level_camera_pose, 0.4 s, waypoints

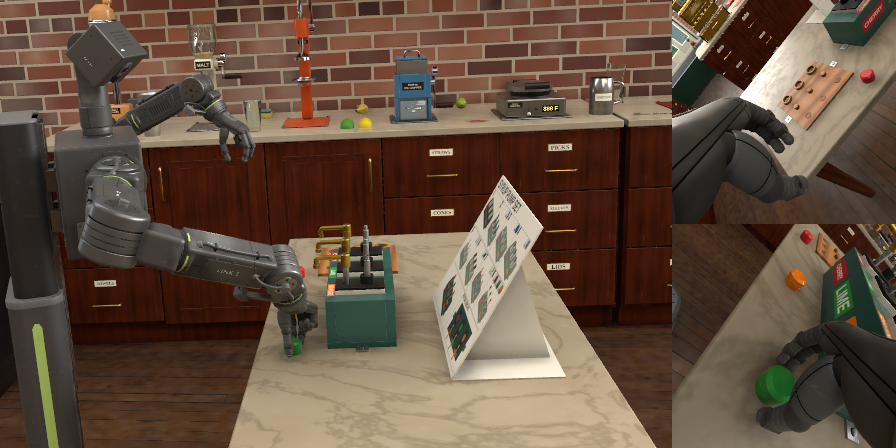R -110 633 1567, 0 100 0, 20 0 98, 47, tips 12 9 104, 20 69 105, 5 69 106, -8 34 55, -18 33 50. L -274 396 2265, 1 100 0, -96 0 26, 33, tips 12 -17 105, 20 -62 105, 5 -62 105, -8 -34 55, -18 -33 50. Base. Camera 1448, -1 25 97, 100 5 0
R472658642500600500520500598047t500500500i500500500m500500500r500500500l500500500 L432599816501600500404500526033t500500500i500500500m500500500r500500500l500500500 B500500500

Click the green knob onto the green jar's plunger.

R472658642500600500520500598035t500506500i500495500m500495499l500500499 L432599816501600500404500526032r500500499l501500499
